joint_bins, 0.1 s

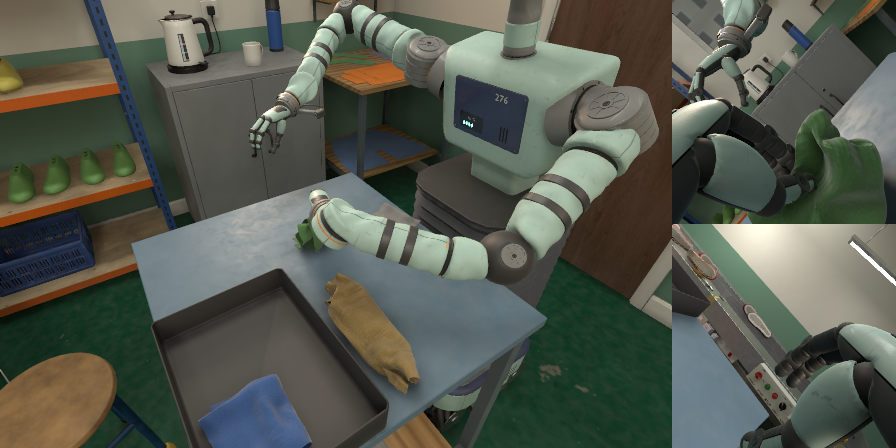R joints 87 106 -100 124 -31 -15 134, 516 -323 163, 49 21 -85, 77 34 53, 50, tips 13 8 105, 18 70 105, 4 71 105. L joints 62 18 -41 72 125 -72 -45, 492 -107 74, -11 -50 -86, 18 84 -51, 0, tips 19 -31 104, 18 -44 105, 6 -40 105. Torso joints 201. Base. Camera 818 510 576, -41 -68 -60, -85 53 -1

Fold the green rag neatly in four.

128 128 128 128 128 128 128 156 128 128 128 128 128 128 128 128 128 129 126 129 124 131 126 126 0 128 128 128 128 128 128 128 128 128 128 128 128 128
